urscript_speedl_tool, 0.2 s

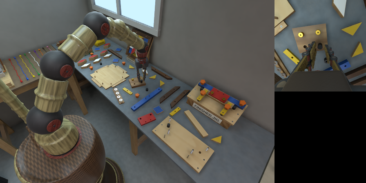R 28 757 894, 0 100 1, 98 0 22, 28. Base. Camera 820, -1 71 70, 100 1 0

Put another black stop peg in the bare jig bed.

speedl(in_tool([-0.003, 0.003, 0.042, 0.00, 0.00, 0.00]), a=5)
rq_move(201)
set_base([0.000, 0.000, 0.00])
